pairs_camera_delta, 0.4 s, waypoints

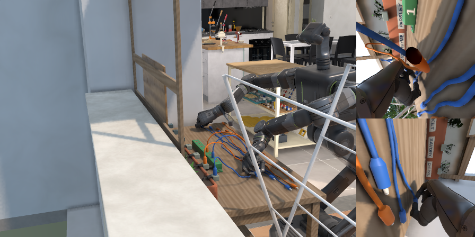R 129 49 2267, -34 48 81, -87 17 -47, 2, tips 17 34 106, 18 58 108, 7 44 63, -10 42 57, -22 42 51. L 326 233 1590, 25 83 -50, 95 -11 29, 0, tips 18 -38 105, 19 -62 108, 6 -44 67, -10 -40 60, -21 -40 54. Base. Camera 685, -4 -96 -27

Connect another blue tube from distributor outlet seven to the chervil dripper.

R: position x=+1 y=-3 z=-2 grip=-2 thumb thumb_x=+1 thumb_y=+10 thumb_z=-5 index index_x=+2 index_y=-11 index_z=-6 middle middle_x=+0 middle_y=+1 middle_z=+0 ring ring_x=+0 ring_y=+2 ring_z=-2 little little_x=+0 little_y=+1 little_z=-1 | L: position x=+0 y=-3 z=+0 rotation rx=-0.1 ry=+0.0 rz=+0.0 thumb thumb_x=+2 thumb_y=-18 thumb_z=-13 index index_x=+3 index_y=+21 index_z=-13 middle middle_x=+0 middle_y=+0 middle_z=-4 ring ring_x=+0 ring_y=-1 ring_z=-2 little little_x=+0 little_y=-1 little_z=-2 | base forward=+0 left=+0 turn_left=+0.0
